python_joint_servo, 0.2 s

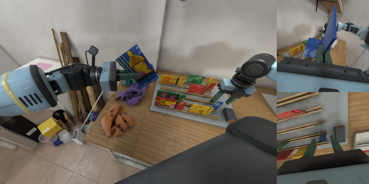R joints 95 100 -76 116 88 -80 52, 348 -532 97, 4 -3 -100, -58 -82 0, 48. L joints 117 22 -97 92 6 33 -99, 474 -127 279, -21 -98 -4, -98 21 0, 3. Torso joints 402. Base. Camera 190 -27 507, 64 -23 -73, -34 -94 0
right.servo_j([1.657, 1.743, -1.326, 2.025, 1.532, -1.393, 0.914])
right.gripper.move(0.048)
left.servo_j([2.035, 0.392, -1.696, 1.605, 0.106, 0.573, -1.735])
left.gripper.move(0.003)
torso.move(0.402)
base.move(0.000, 0.000, 0.000)

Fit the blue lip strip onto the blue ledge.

right.servo_j([1.629, 1.736, -1.353, 2.021, 1.509, -1.342, 0.921])
left.gripper.move(0.000)
